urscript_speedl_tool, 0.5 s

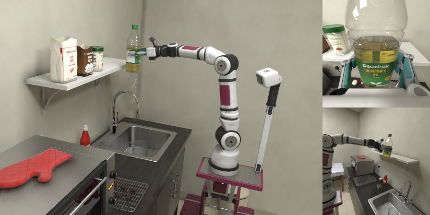R -145 283 1848, -96 18 22, 23 0 97, 78. Camera 953, 3 31 95, 100 -8 0

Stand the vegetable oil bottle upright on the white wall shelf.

speedl(in_tool([0.100, 0.048, -0.014, -0.10, 0.01, 0.02]), a=5)
rq_move(110)
